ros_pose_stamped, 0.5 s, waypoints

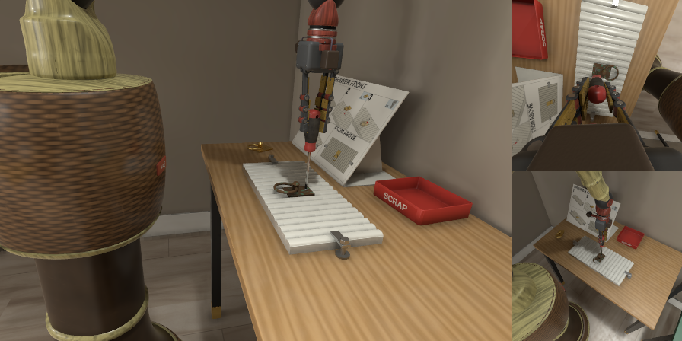R 545 70 180, 0 1 -100, -88 -48 0, 31. Base. Camera 430 -694 358, -2 93 -37, 100 3 4
pose: {position: {x: 0.5449, y: 0.0705, z: 0.1800}, orientation: {x: -0.859, y: 0.512, z: 0.003, w: 0.002}}
gripper: {position: 0.0309}
base: {forward: 0.0000, left: 0.0000, turn_left: 0.000}

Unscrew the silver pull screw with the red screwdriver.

pose: {position: {x: 0.5463, y: 0.0679, z: 0.1785}, orientation: {x: -0.999, y: -0.045, z: 0.004, w: -0.003}}
gripper: {position: 0.0001}
base: {forward: 0.0000, left: -0.0001, turn_left: 0.000}
